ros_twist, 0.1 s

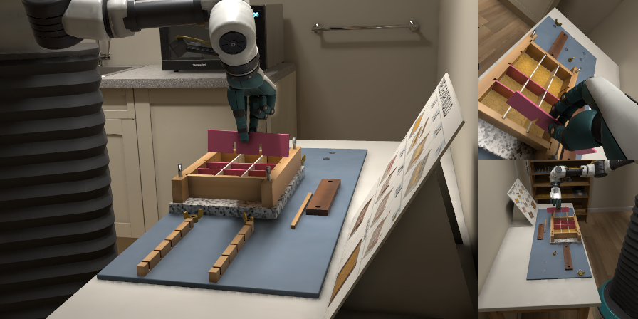R 382 -540 153, 0 0 -100, 50 86 0, 0, tips 15 40 124, 23 54 125, 6 53 125, -10 43 56, -22 42 51. Base. Camera 103 -1627 387, 23 94 -24, 97 -25 -4

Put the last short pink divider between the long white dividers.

twist: {linear: {x: 0.031, y: 0.124, z: -0.015}, angular: {x: 0.04, y: -0.02, z: 0.04}}
gripper: {position: 0.000}
thumb: {thumb_x: 0.000, thumb_y: 0.000, thumb_z: 0.000}
index: {index_x: 0.000, index_y: 0.000, index_z: 0.000}
middle: {middle_x: 0.000, middle_y: 0.000, middle_z: 0.000}
ring: {ring_x: 0.000, ring_y: 0.000, ring_z: 0.000}
little: {little_x: 0.000, little_y: 0.000, little_z: 0.000}
cmd_vel: {linear: {x: 0.000, y: 0.000}, angular: {z: 0.00}}
